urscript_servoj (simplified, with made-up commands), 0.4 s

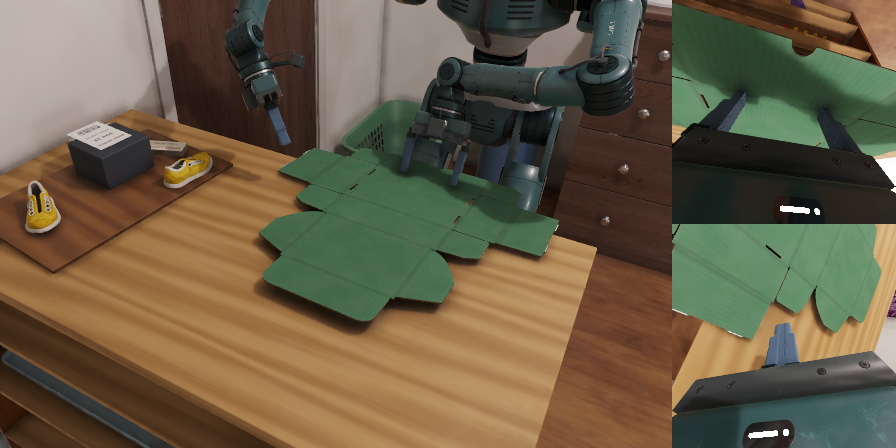R joints 85 64 -99 90 118 -51 58, 524 -270 97, 24 56 -80, 64 53 56, 0. L joints 75 12 -107 116 -139 88 -68, 365 -11 12, 46 0 -89, 0 100 0, 101. Torso joints 393. Base. Camera 1384 319 653, -71 -38 -59, -48 88 1
right: servoj([1.4848, 1.1094, -1.7230, 1.5626, 2.0624, -0.8934, 1.0069])
right: rq_move(255)
left: servoj([1.3033, 0.2032, -1.8727, 2.0196, -2.4232, 1.5415, -1.1950])
left: rq_move(21)
set_torso([0.393])
set_base([0.000, 0.000, 0.0000])

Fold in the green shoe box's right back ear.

right: servoj([1.3492, 0.8938, -1.6257, 1.0755, 2.4445, -1.1735, 0.9680])
left: servoj([1.2827, 0.2020, -1.8956, 1.9975, -2.4520, 1.5161, -1.1918])
